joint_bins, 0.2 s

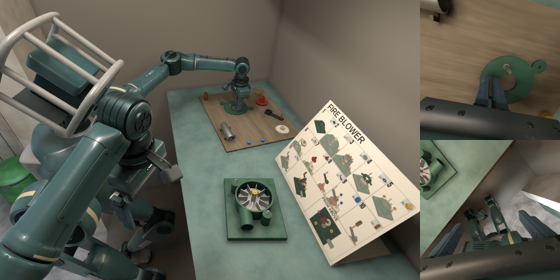R joints 151 52 -100 111 -40 112 -94, 277 -221 303, -1 0 -100, -35 -94 0, 110. L joints 112 61 -117 65 103 -87 22, 508 502 43, 0 0 -100, -34 94 0, 8. Torso joints 252. Base. Camera 416 -517 733, -3 75 -67, 100 5 1

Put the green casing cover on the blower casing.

128 128 128 128 128 128 128 255 131 128 129 128 128 124 128 0 128 128 128 128
